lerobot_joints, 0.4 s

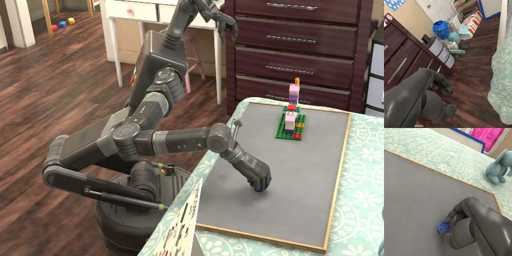R joints 130 119 -94 101 88 -61 18, 390 -632 33, 14 22 -96, 85 -53 0, 11, tips 15 28 124, 15 65 126, 7 43 74, -10 40 66, -21 39 60. L joints 133 72 -60 140 90 -110 78, 415 277 195, 5 1 -100, -96 -26 -6, 28, tips 15 -25 124, 24 -69 125, 6 -69 125, -10 -40 66, -21 -39 59. Torso joints 49. Base. Camera 135 -1948 1000, 3 87 -49, 100 -7 -5
{"right_j1.pos": 130.5, "right_j2.pos": 119.2, "right_j3.pos": -94.4, "right_j4.pos": 101.1, "right_j5.pos": 88.2, "right_j6.pos": -61.5, "right_j7.pos": 17.8, "right_grip.pos": 11, "right_thumb_x.pos": 15.0, "right_thumb_y.pos": 28.5, "right_thumb_z.pos": 124.3, "right_index_x.pos": 15.0, "right_index_y.pos": 65.1, "right_index_z.pos": 125.6, "right_middle_x.pos": 6.5, "right_middle_y.pos": 43.2, "right_middle_z.pos": 74.5, "right_ring_x.pos": -9.9, "right_ring_y.pos": 40.2, "right_ring_z.pos": 66.3, "right_little_x.pos": -20.9, "right_little_y.pos": 39.0, "right_little_z.pos": 59.7, "left_j1.pos": 132.9, "left_j2.pos": 71.7, "left_j3.pos": -59.6, "left_j4.pos": 140.3, "left_j5.pos": 90.3, "left_j6.pos": -110.4, "left_j7.pos": 78.0, "left_grip.pos": 30, "left_thumb_x.pos": 14.7, "left_thumb_y.pos": -25.3, "left_thumb_z.pos": 124.0, "left_index_x.pos": 23.5, "left_index_y.pos": -68.5, "left_index_z.pos": 125.4, "left_middle_x.pos": 6.1, "left_middle_y.pos": -68.8, "left_middle_z.pos": 125.0, "left_ring_x.pos": -9.8, "left_ring_y.pos": -39.9, "left_ring_z.pos": 65.9, "left_little_x.pos": -21.5, "left_little_y.pos": -39.4, "left_little_z.pos": 59.2, "t1.pos": 49.4, "forward.pos": 0.0, "left.pos": 0.0, "turn_left.pos": 0.0}

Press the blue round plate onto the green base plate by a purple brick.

{"right_j1.pos": 130.1, "right_j2.pos": 119.1, "right_j3.pos": -94.7, "right_j4.pos": 101.1, "right_j5.pos": 87.8, "right_j6.pos": -61.1, "right_j7.pos": 18.0, "right_grip.pos": 10, "right_thumb_x.pos": 15.0, "right_thumb_y.pos": 30.9, "right_thumb_z.pos": 124.3, "right_index_x.pos": 15.4, "right_index_y.pos": 61.9, "right_index_z.pos": 125.6, "right_middle_x.pos": 6.5, "right_middle_y.pos": 43.2, "right_middle_z.pos": 75.0, "right_ring_x.pos": -9.9, "right_ring_y.pos": 40.2, "right_ring_z.pos": 66.8, "right_little_x.pos": -20.7, "right_little_y.pos": 39.0, "right_little_z.pos": 59.7, "left_j1.pos": 132.9, "left_j2.pos": 71.7, "left_j3.pos": -59.6, "left_j4.pos": 140.2, "left_j5.pos": 90.3, "left_j6.pos": -110.4, "left_j7.pos": 78.0, "left_grip.pos": 29, "left_thumb_x.pos": 14.8, "left_thumb_y.pos": -25.8, "left_thumb_z.pos": 123.9, "left_index_x.pos": 23.5, "left_index_y.pos": -68.9, "left_index_z.pos": 125.4, "left_middle_x.pos": 6.0, "left_middle_y.pos": -68.7, "left_middle_z.pos": 124.9, "left_ring_x.pos": -9.8, "left_ring_y.pos": -39.8, "left_ring_z.pos": 65.9, "left_little_x.pos": -21.4, "left_little_y.pos": -39.6, "left_little_z.pos": 59.3, "t1.pos": 49.4, "forward.pos": -0.1, "left.pos": 0.0, "turn_left.pos": 0.0}
